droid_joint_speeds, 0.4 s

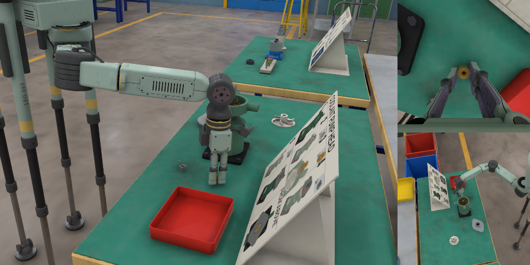R joints 40 100 -98 81 -79 84 -10, 821 2 21, 0 0 -100, 77 -64 0, 25. Torso joints 583. Base. Camera 1318 -735 585, -54 71 -44, 79 62 3

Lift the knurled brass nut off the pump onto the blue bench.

[0.01, 0.00, 0.00, 0.01, 0.00, -0.01, 0.01, 0.87, 0.000, 0.000, 0.000, 0.000]
